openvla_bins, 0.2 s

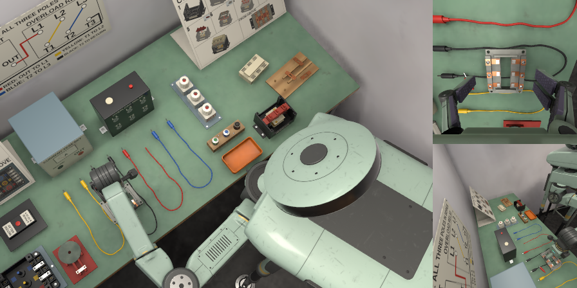R -312 175 1594, -2 34 94, 63 74 -25, 108. Base. Camera 1623, 2 -34 -94

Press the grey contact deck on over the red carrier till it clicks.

128 128 129 128 128 128 229 128 128 128
